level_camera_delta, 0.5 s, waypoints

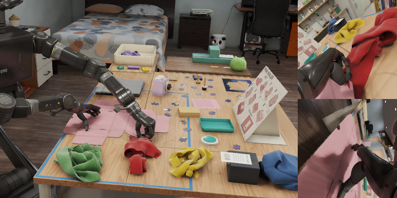R -251 784 1620, 58 81 -4, 12 -4 99, 96, tips 12 -37 105, 21 129 107, 4 130 108, -13 131 105, -31 124 85. L 22 781 1460, 12 98 -15, -86 18 49, 0, tips 18 -32 107, 20 -47 106, 6 -43 66, -10 -40 59, -21 -40 53. Base. Camera 1523, 2 37 93, 100 -4 0

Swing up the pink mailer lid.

R496515499498500503500t513503502i511490506m500500500r500499500l500500499 L502502472500502499500t500495496i501508495m500499497r500499498l500498497 B500500500
